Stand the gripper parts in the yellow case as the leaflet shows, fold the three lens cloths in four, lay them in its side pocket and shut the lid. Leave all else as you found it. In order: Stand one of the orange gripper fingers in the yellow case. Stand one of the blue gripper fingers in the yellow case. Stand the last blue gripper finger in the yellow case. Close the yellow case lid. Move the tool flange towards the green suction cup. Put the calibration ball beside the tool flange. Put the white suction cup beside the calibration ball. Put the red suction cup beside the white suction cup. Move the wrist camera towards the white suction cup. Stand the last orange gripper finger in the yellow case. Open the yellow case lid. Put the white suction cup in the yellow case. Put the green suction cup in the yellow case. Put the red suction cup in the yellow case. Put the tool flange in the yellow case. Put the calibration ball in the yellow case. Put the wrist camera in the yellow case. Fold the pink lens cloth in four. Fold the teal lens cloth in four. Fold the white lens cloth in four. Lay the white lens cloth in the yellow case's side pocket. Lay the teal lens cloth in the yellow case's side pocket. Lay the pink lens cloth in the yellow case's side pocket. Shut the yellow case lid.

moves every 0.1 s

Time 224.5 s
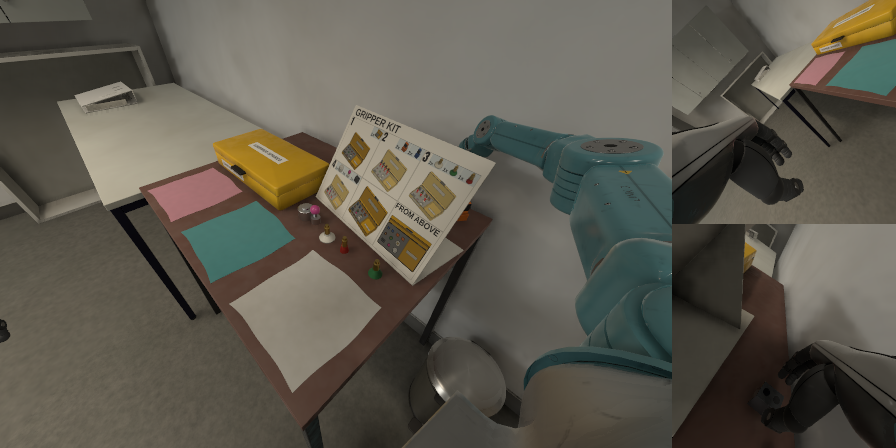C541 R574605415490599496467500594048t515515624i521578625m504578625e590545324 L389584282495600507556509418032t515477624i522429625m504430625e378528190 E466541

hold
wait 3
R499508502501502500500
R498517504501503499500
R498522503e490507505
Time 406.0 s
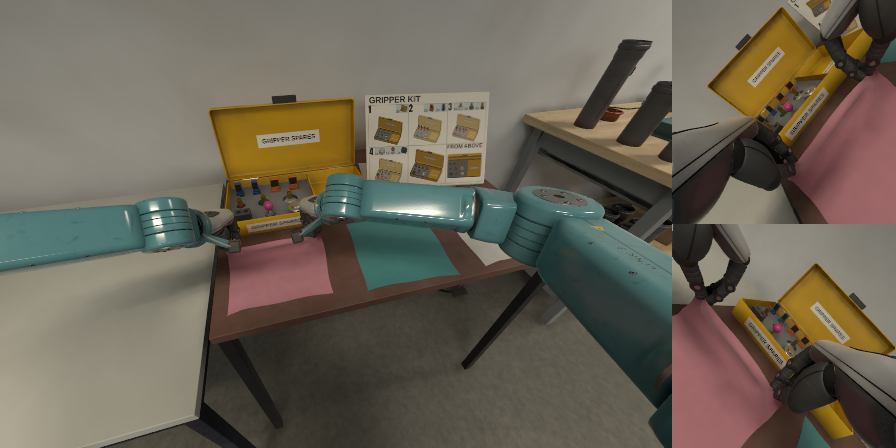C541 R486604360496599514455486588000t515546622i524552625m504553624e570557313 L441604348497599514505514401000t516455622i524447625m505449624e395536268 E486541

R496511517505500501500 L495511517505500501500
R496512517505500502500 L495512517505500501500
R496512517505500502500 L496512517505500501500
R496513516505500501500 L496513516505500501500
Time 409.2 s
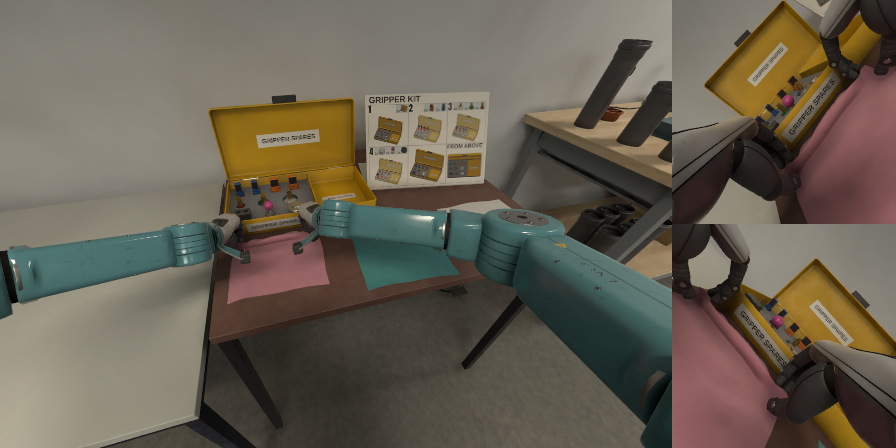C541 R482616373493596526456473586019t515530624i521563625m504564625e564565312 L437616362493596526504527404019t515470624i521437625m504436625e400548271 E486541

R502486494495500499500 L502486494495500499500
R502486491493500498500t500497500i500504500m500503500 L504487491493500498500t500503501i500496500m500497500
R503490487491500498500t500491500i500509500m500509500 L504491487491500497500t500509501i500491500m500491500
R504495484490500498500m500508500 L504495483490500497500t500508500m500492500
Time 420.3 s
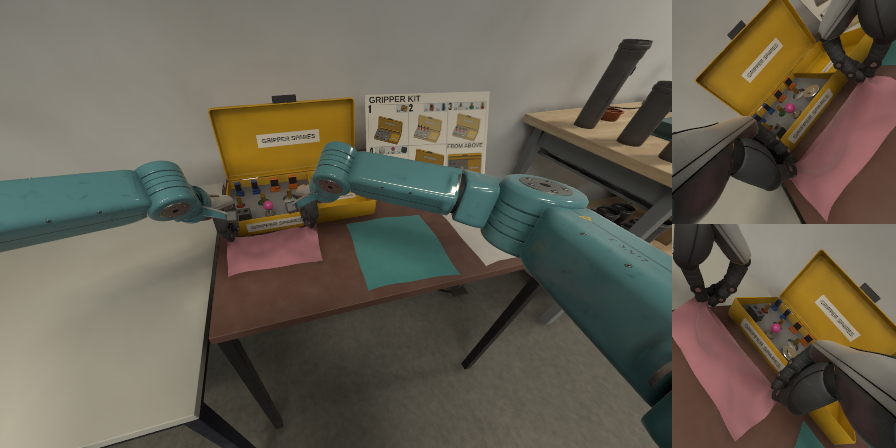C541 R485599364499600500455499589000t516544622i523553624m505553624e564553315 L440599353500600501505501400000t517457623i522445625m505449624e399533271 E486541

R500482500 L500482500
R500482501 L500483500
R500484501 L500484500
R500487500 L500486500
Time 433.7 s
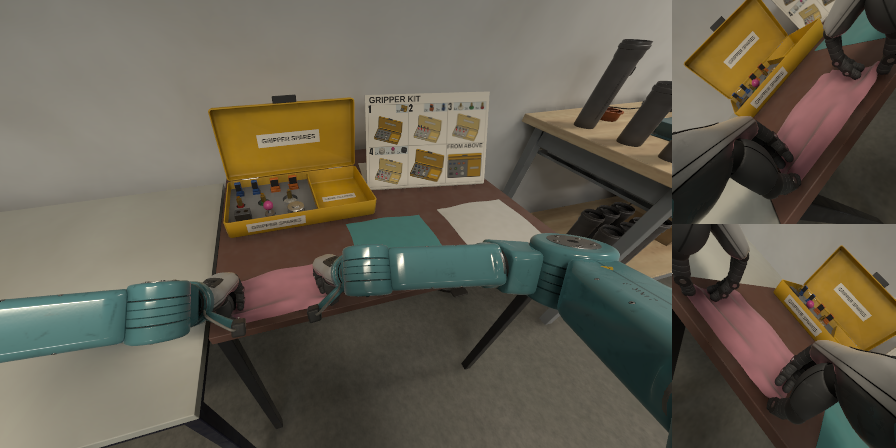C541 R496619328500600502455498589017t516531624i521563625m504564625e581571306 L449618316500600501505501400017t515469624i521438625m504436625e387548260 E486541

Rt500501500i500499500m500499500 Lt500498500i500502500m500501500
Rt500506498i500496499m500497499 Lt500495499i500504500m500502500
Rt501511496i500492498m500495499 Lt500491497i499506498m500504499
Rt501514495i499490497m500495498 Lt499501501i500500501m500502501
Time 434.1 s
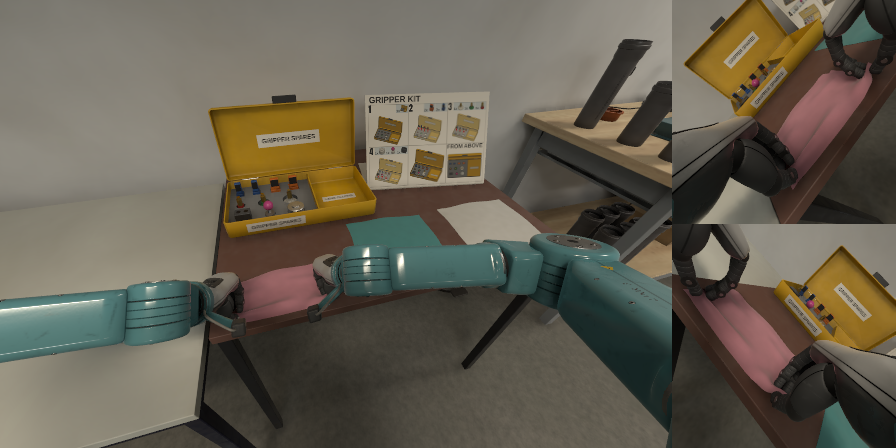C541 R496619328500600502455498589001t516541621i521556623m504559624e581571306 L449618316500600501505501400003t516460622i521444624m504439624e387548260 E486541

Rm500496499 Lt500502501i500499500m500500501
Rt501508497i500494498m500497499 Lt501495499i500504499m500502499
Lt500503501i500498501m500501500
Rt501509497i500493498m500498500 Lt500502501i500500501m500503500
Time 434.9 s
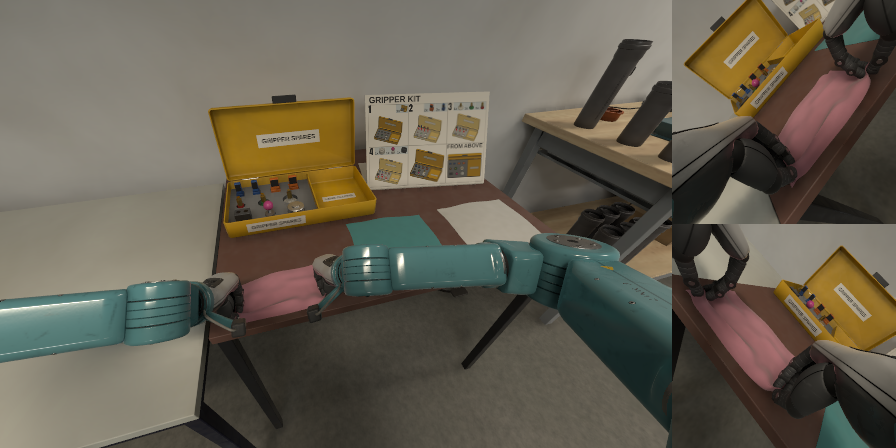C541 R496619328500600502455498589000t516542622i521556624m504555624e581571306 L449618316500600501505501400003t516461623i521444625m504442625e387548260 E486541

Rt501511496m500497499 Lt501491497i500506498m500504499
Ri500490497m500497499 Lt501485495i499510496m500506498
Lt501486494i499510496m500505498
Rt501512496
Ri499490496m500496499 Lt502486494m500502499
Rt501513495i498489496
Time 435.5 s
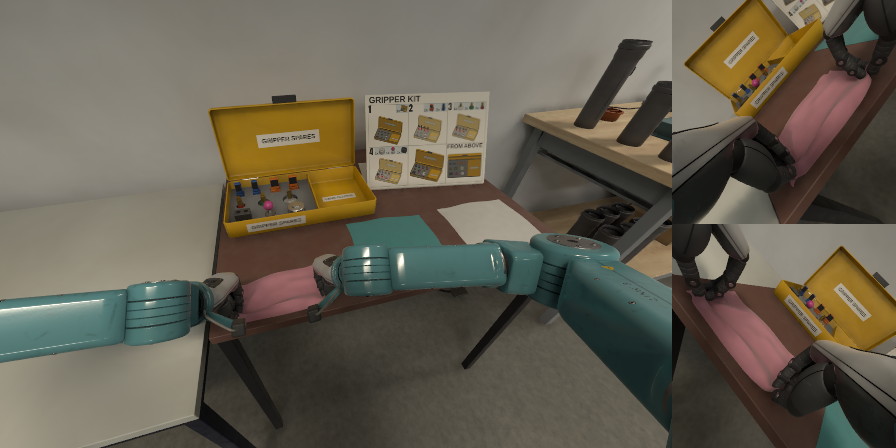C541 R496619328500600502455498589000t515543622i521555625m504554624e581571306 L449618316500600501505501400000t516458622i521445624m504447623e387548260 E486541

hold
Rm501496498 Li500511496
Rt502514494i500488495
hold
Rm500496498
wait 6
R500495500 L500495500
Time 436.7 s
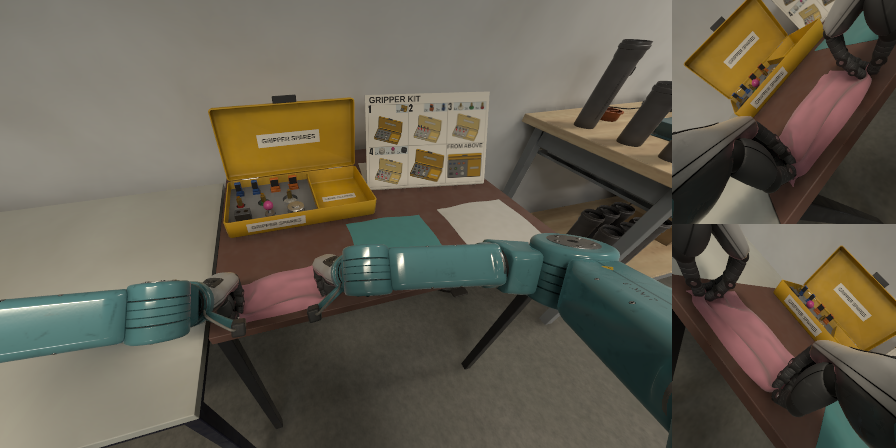C541 R496619328500600502455498589000t515542622i522555625m504554624e581571306 L449618316500600501505501400000t516458622i522446625m504447623e387548260 E486541

R500488500499500500500 L500489499499500500500
R500482500498500500500e500488505 L501483498498500500500
R500479499497500500500 L501480498498500499500
R500478498496500499500 L501478497497500499500
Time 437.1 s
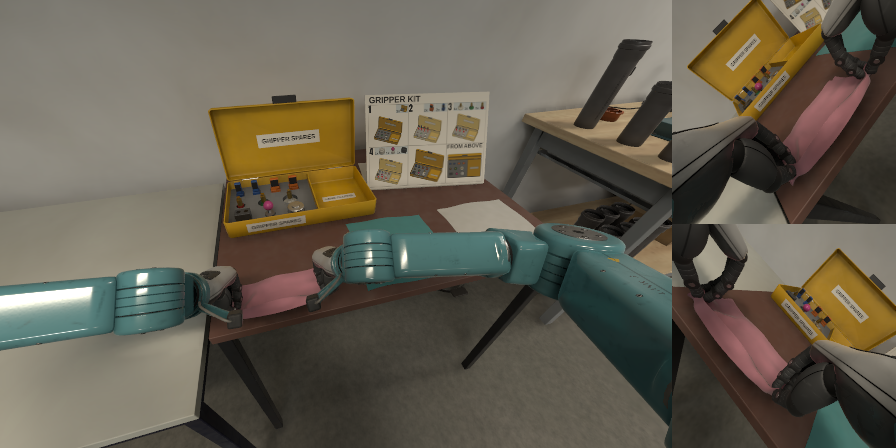C541 R496612327499600499455501589000t515543622i522555625m504554624e581567307 L449612315501600499505499400000t516458622i522446625m504447623e386545259 E486541

R500479497495500499500 L501478497495499499500
R500479496495500499500 L502479496494500499500
R502479494494500498500 L502479495494500498500
R502479493494500498500 L502479493494500498500e500484499
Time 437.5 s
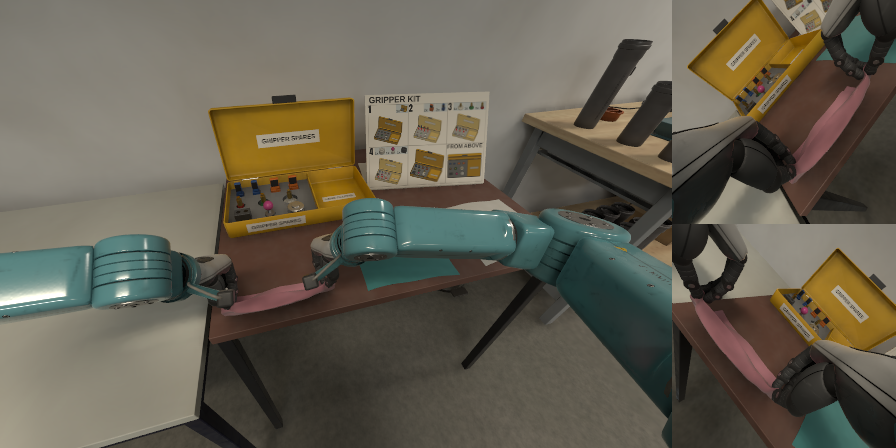C541 R496603325501600491455508589000t515543622i522555625m504554624e580563309 L450603313503600492505491400000t516458622i522446625m504447623e385539259 E486541

R502480492494500498500 L502481491494500498500e499484498
R503485488493500498500 L503486487493500499500
R504491484492500498500 L504492484492500498500
R504497481493500498500 L505497482493500498500
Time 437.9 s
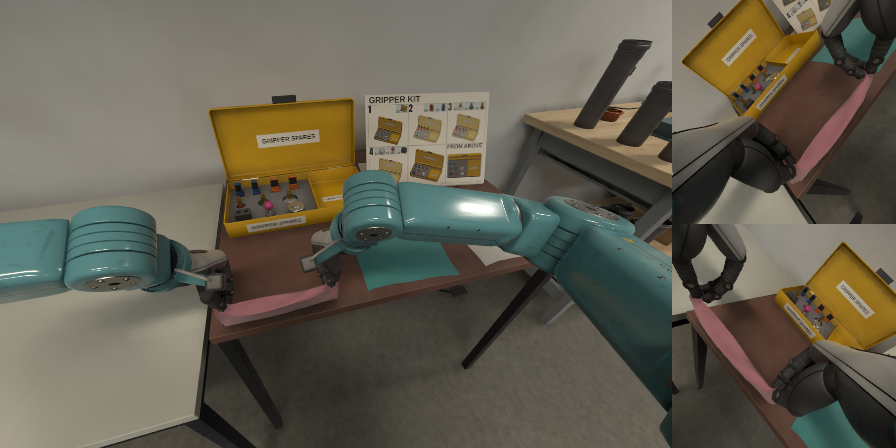C541 R498597320504598481455518588000t515543622i522555625m504554624e579559311 L452597307505598482505481402000t516457622i522446625m504447623e385534258 E486541

R505502481494500499500 L505502481494500499500
R505508482495500499500 L505508482495500499500
R504513484496500499500t502513495e503504498 L504513485496500499500
R503515487497500499500 L503515488497500499500
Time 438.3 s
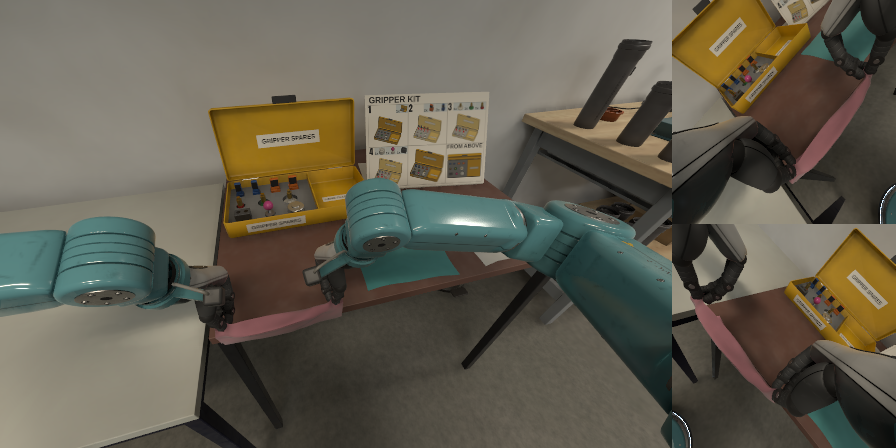C541 R500600312506596474456526586000t515543622i522555625m504554624e580561310 L454600300507596475504474403000t516457622i522446625m504447623e385536258 E486541

R502514491497500499500 L502515490497500499500
R502512493 L502512493
R501509495 L501509495
R501505497 L501505497
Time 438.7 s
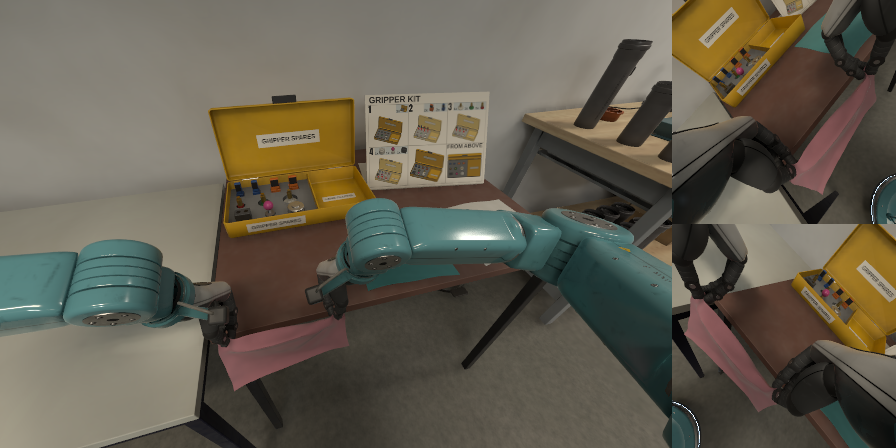C541 R500605308507596472456528585000t515543622i522555625m504554624e581563309 L455605296508596472504472404000t516457622i522446625m504447623e384539258 E486541

hold
hold
hold
hold
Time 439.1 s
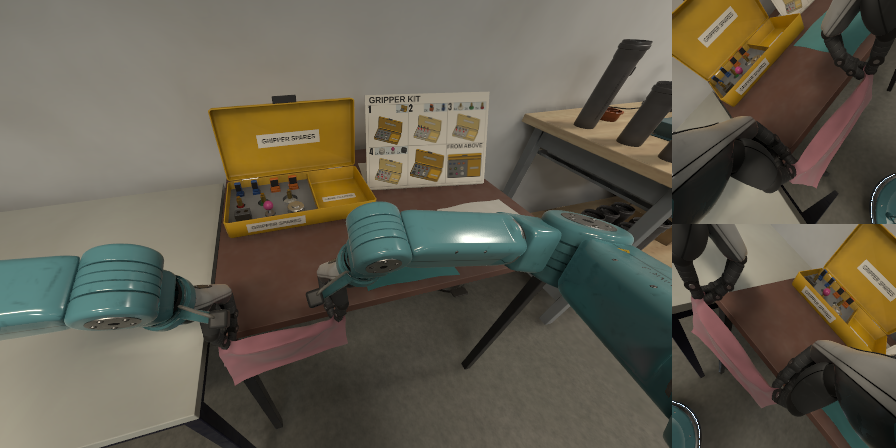C541 R501605308507596472456528585000t515543622i522555625m504554624e581564309 L455605296508596472504472404000t516457622i522446625m504447623e384539258 E486541

hold
hold
hold
hold
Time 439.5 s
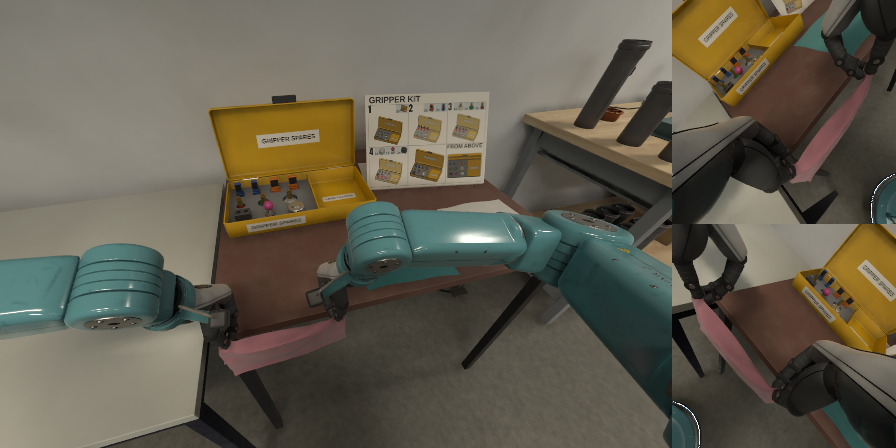C541 R501605308507596472456528585000t515543622i522555625m504554624e581564309 L455605296508596472504472404000t516457622i522446625m504447623e384539258 E486541

hold
hold
hold
hold
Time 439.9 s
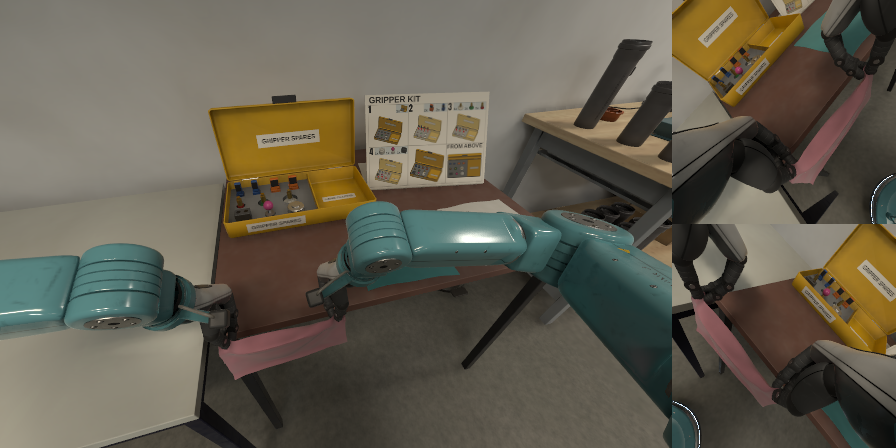C541 R501605308507596472456528585000t515543622i522555625m504554624e581564309 L455605296508596472504472404000t516457622i522446625m504447623e384539258 E486541

hold
hold
hold
hold
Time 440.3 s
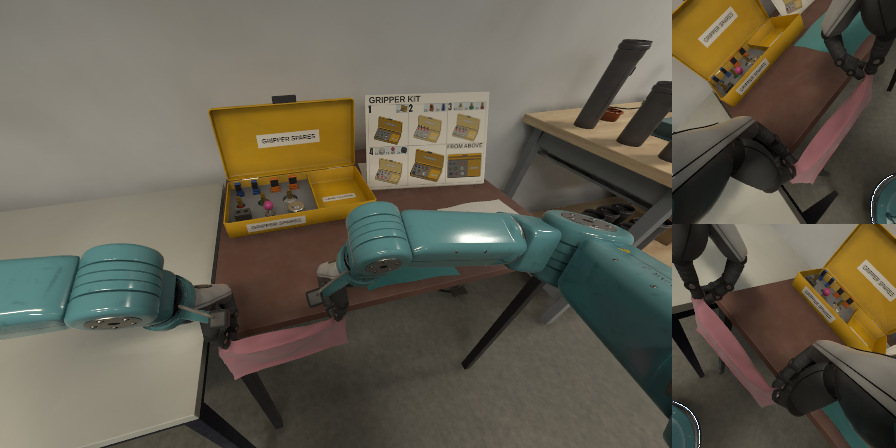C541 R501605308507596472456528585000t515543622i522555625m504554624e581564309 L455605296508596472504472404000t516457622i522446625m504447623e384539258 E486541

R500501501 L500501500
R499505503499500500500 L499505502499500500500
R499510505498500499500 L499510505498500500500
R498514509497499499500 L498514509497500500500
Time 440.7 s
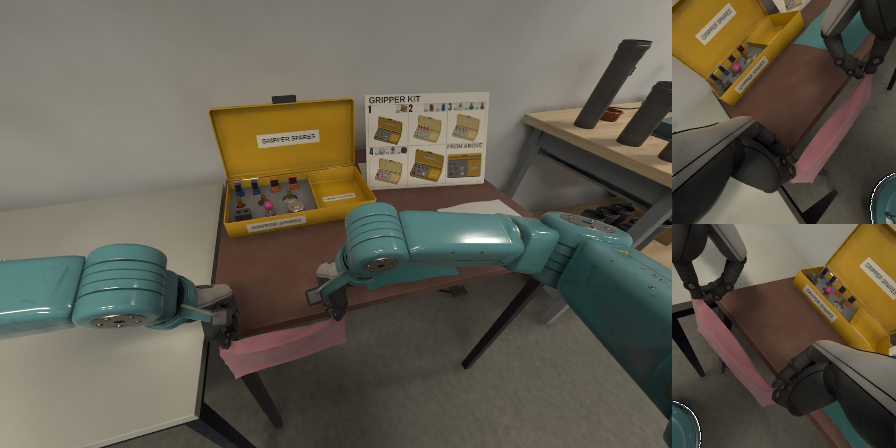C541 R500607309507595470456530585000t515543622i522555625m504554624e581564309 L454607297508595471504470405000t516457622i522446625m504447623e385540258 E486541

R497515513497500499500 L497515513497500499500e504504505
R496512516498500499500 L496512517498500499500
R495508519498500500500 L495507520499500499500
R494505521498500500500 L494504521499500499500
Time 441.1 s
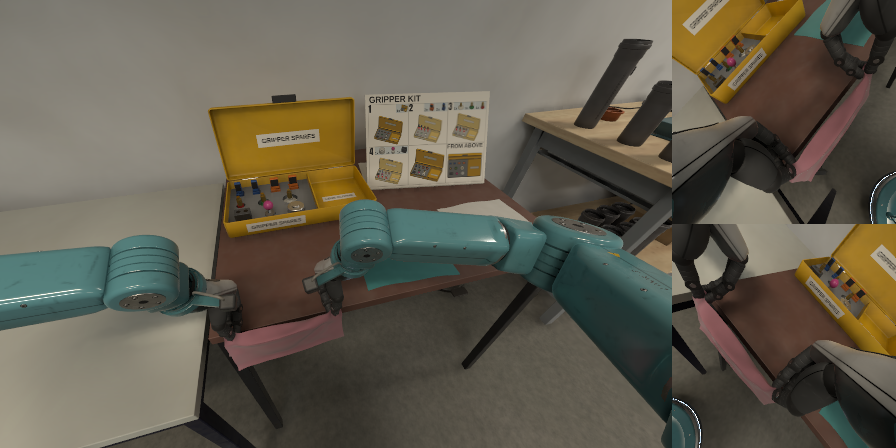C541 R499612316508594467456533583000t515543622i522555625m504554624e579566309 L453612304509594467504467406000t516457622i522446625m504447623e387541260 E486541

R495504521 L494504521498500500500
R495503521499500500500 L495504521
R494503521 L495503521499500500500
R494503521499500500500 L494502521
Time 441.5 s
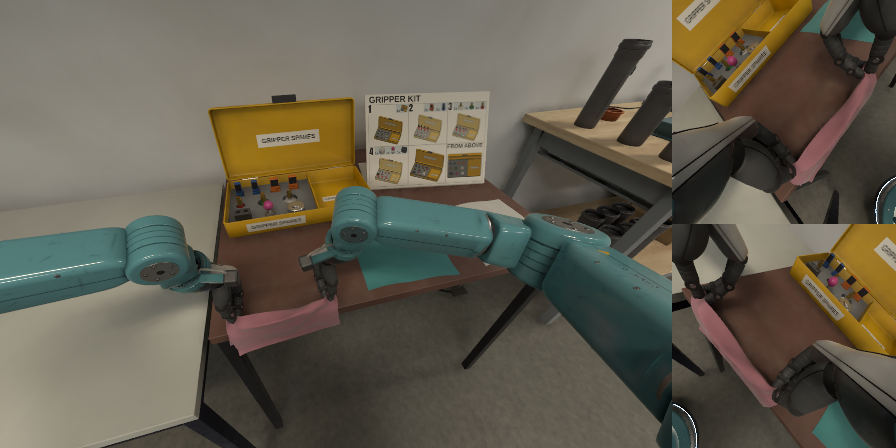C541 R496613325509593464456536583000t515543622i522555625m504554624e575566310 L450613312509593465503464407000t516457622i522446625m504447623e389543263 E486541

R494502522 L494502522500500499500
R495502522500500500500 L495502522
R495502521e490494503 L495502521499500500500e509499508
R494502521500500500500 L494502521e510499509
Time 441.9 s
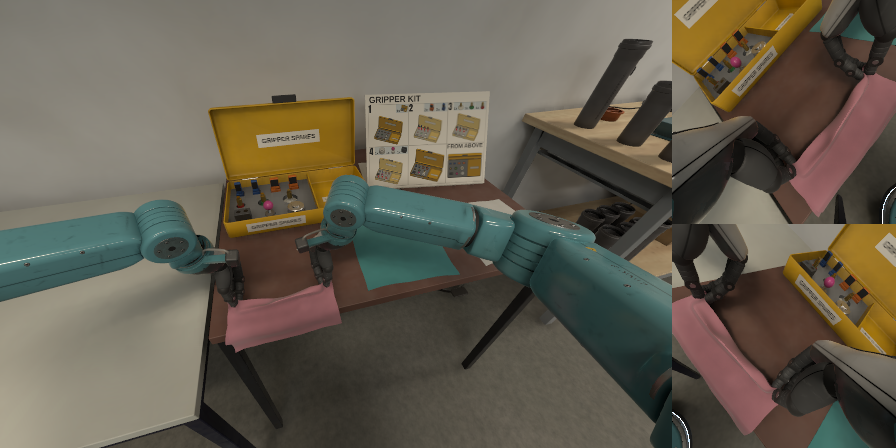C541 R494615334509593464456537582000t515543622i522555625m504554624e571564311 L448615322510593464503463407000t516457622i522446625m504447623e393544266 E486541

R495502521499500500500 L494502521e510501508
R495503521 L494503521500500500500
R495502521500500500500 L495502521
R494503521 L495502521499500500500
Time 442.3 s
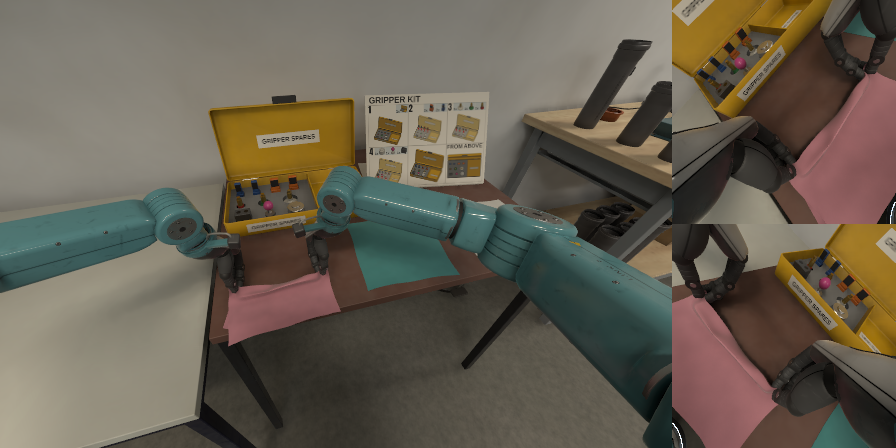C541 R491616343509592462456538582000t515543622i522555625m504554624e565563312 L445616331510592463503462407000t516457622i522446625m504447623e397545270 E486541

R494502522500500500500 L495502522
R495502521 L495502521
R495502520 L494502521
R495502519 L494501519
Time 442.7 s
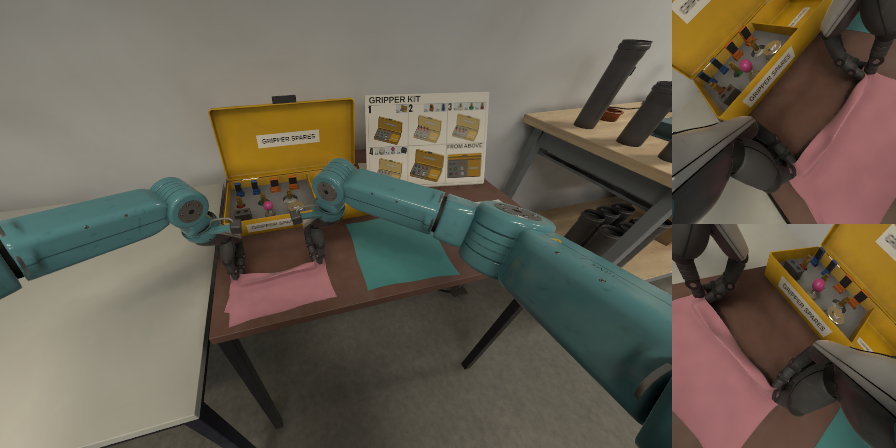C541 R489617352510592462456539581000t515543622i522555625m504554624e558562313 L443617340510592462503461408000t516457622i522446625m504447623e403547274 E486541

R495501518 L495501517
R497501514 L497501514
R498501509 L498501510
R499501505
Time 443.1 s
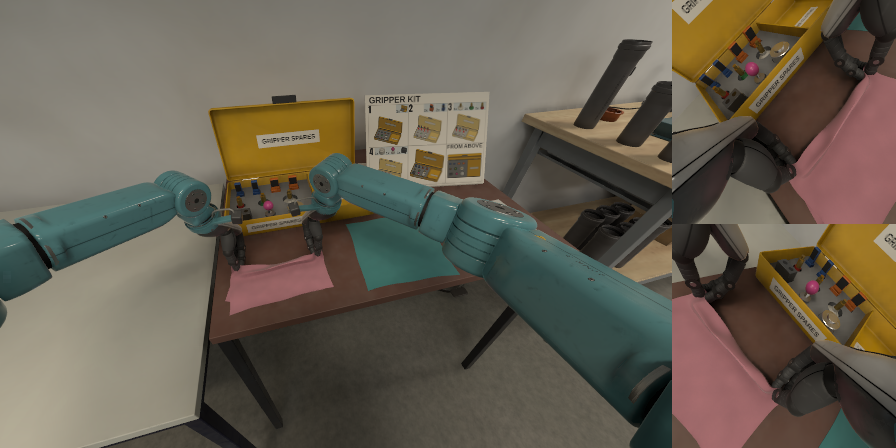C541 R488617358510592462456538581000t515543622i522555625m504554624e552561312 L441617346510592462503461408000t516457622i522446625m504447623e408549276 E486541

R499500502
L500500500
hold
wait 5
R500499501 L500500501
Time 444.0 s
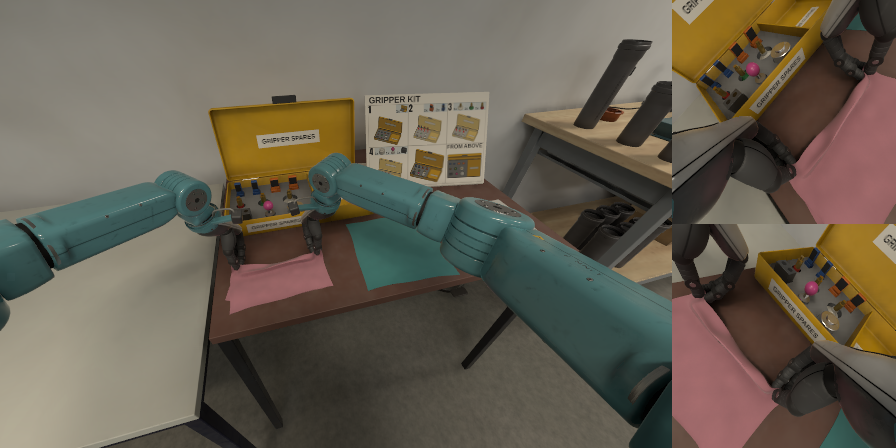C541 R487617358509592462456538582000t515543622i522555625m504554624e551561312 L441617346510592462503462408000t516457622i522446625m504447623e408549276 E486541

Rt501508497i498493497m500499499 L500499502t501492497i499506497m500499500
R499498501t500497500i499502499m500505500 L500498502500500499500t500503500i499498499m500493501
R499498501500501499500t500488502i500508500m500509501 L499498501t500512502i499491501m500489502
R499498502t500486502i500509500m500509501 L499499501t500514502i499491501
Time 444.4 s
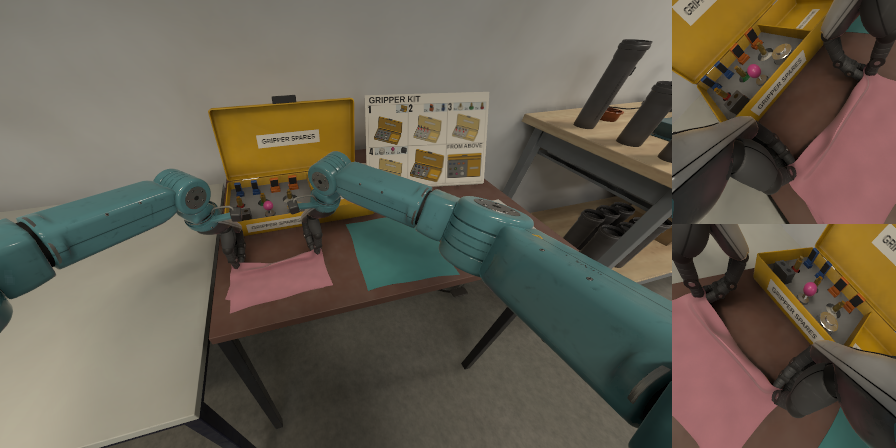C541 R487617359510592462457538582004t515539623i521557624m504559624e550560313 L441616347511592462503462408004t515461623i521442624m504441624e409549277 E486541

Ri500507501 L499499501i500493501m500495501
R500499501 L500499501t500504501
Rt500499500
hold
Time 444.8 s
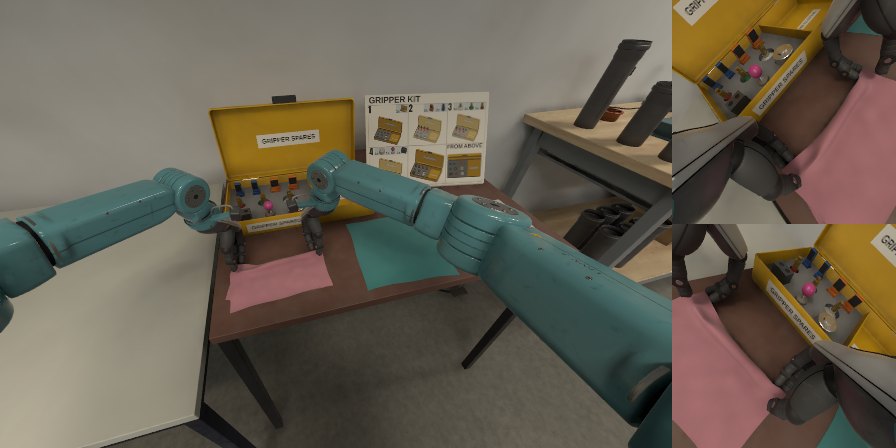C541 R487616359510592462457538582020t515529624i521564625m504565625e550560313 L441616347511592462503462408020t515471625i521435625m504436625e409549277 E486541

hold
hold
R500493501502500501500 L500493500503499501500
R501486501506499502500 L501486501507499502500e488487496
R503484497511499503500 L502484498511500503500
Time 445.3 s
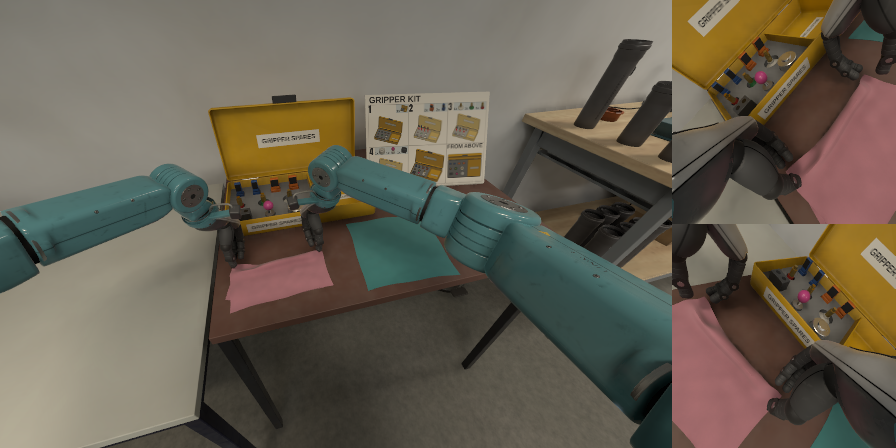C541 R487612360508594468456532584020t515529624i521564625m504565625e553559313 L441612347509595469504468405020t515471625i521435625m504436625e407546276 E486541

R505487492514500504500t500497500i500503500m500503500 L505486493514500504500t500502500i500498500m500497500
R506489488516500504500t500491500i500509500m500509500e536501498 L506489490516500504500t500508500i500493500m500492500
R507491486516500504500t500486500i500514500m500514500e533501497 L506492488516500504500t500513500i500487500m500487500
R506493486514500504500e528503496 L506494488514500503500t500512500i500488500m500488500
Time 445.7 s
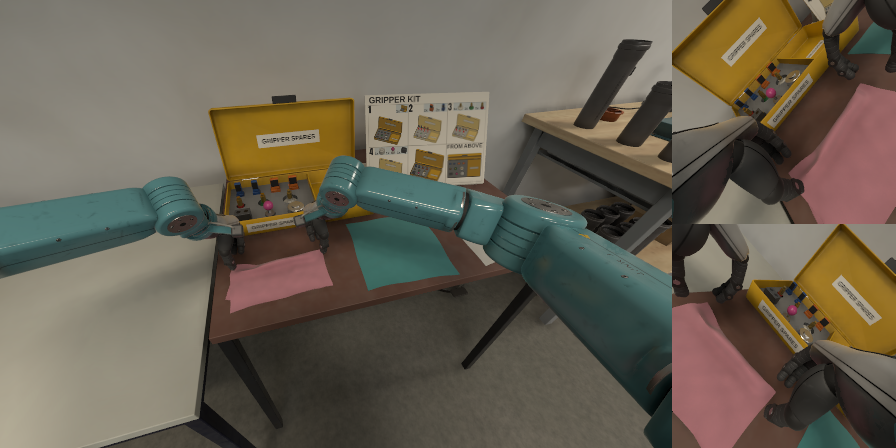C541 R490608356502600491455509589042t515519624i521576625m504576625e567560313 L444608344503600491506491401040t515480625i521426625m504425625e398541270 E486541

R505495488512500504500 L506494490513500503500
R504496491510500503500 L505495493510500502500t500504500
R503497494507500502500 L503497495507500502500
R502498497
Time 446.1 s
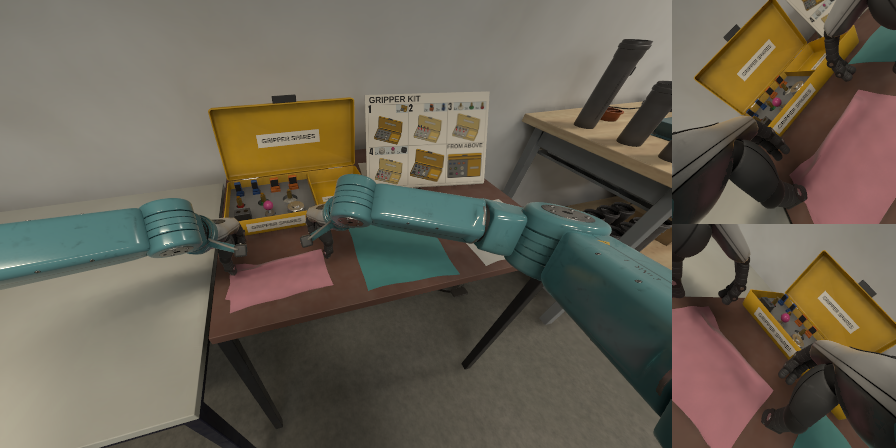C541 R491606353498600504455495589049t515515624i521579625m504579625e575562311 L445606342499600505506505400050t515485625i521421625m504421625e394541267 E486541

R501500499501500500500 L500500499
L500500500500500500500
hold
hold
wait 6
